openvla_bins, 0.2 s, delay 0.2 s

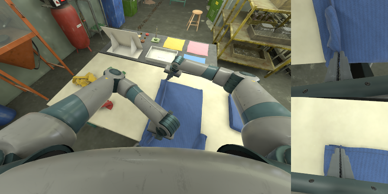R 209 -173 898, -4 21 98, 93 37 -4, 2. L 58 237 616, -14 48 87, 93 36 -5, 4. Base. Head 0 58. Camera 1559, 0 -53 -85

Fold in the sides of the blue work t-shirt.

138 134 129 131 123 131 0 141 136 132 130 122 131 0 128 128 128 128 128
